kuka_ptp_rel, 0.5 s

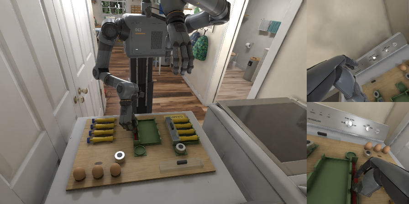R joints -8 21 -29 114 -7 -69 71, 485 -165 961, 6 32 -95, 86 -49 -11, 1, tips 16 34 123, 24 58 125, 6 45 63, -14 43 56. L joints 102 42 -70 79 -106 82 -120, 605 -37 1359, 0 0 -100, -100 0 0, 96, tips 17 13 122, 29 -106 123, 6 -107 125, -18 -107 121. Torso joints 852. Base. Camera 1093 -257 1546, -80 25 -55, 27 96 5

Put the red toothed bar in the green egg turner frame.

R: PTP_REL {A1 0.78, A2 -0.33, A3 -1.05, A4 -0.73, A5 -2.13, A6 -1.35, A7 0.27}
R: GRIP(0.0)
R: SET_thumb({thumb_x -1.7, thumb_y -8.0, thumb_z 1.6})
R: SET_index({index_x 0.9, index_y 6.5, index_z 2.4})
